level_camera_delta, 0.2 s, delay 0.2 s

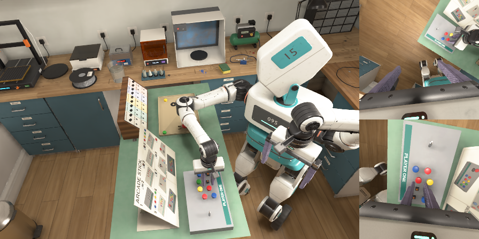R 61 1041 588, 0 100 -1, -100 0 -9, 29. L 295 728 443, 0 100 0, -70 0 72, 128. Base. Camera 1951, -5 72 70, 100 7 0

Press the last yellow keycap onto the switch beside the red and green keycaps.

R469487589500500500508 L500500500 B500500500
